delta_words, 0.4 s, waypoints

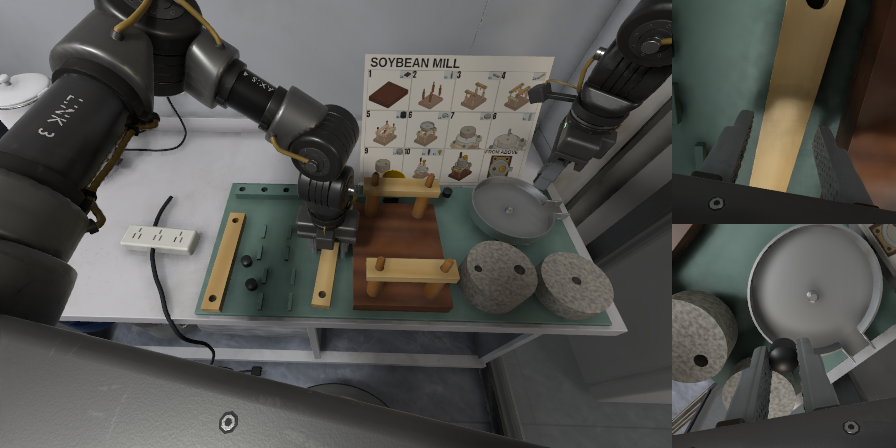R 385 417 397, -1 100 0, 53 0 85, 22. L -14 569 331, 0 100 1, 99 0 -14, 50. Base. Head 12 55. Camera 1378, 0 82 57, 100 0 0

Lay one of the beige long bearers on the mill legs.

R up 1 close 22 L down 16 ccw 1 B501500500 E498498
